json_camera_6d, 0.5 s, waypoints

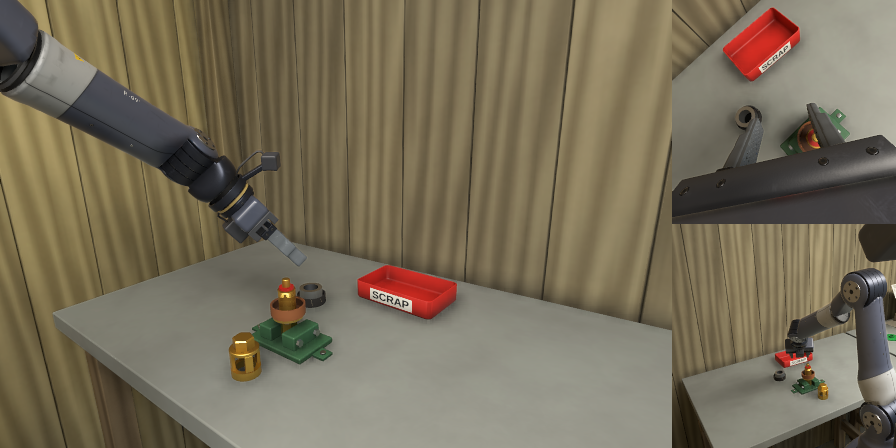R -74 46 699, 64 65 42, 36 22 -90, 57. Base. Camera 374, -3 -96 -27
{"arm": {"position": [-0.074, 0.046, 0.699], "rotation": [0.679, -0.728, 0.094, 0.364, 0.223, -0.904], "gripper": 0.057}, "base": [0.000, 0.000, 0.000]}

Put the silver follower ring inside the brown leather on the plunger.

{"arm": {"position": [-0.055, 0.043, 0.802], "rotation": [0.663, -0.736, 0.137, 0.424, 0.219, -0.879], "gripper": 0.057}, "base": [0.000, 0.000, 0.000]}
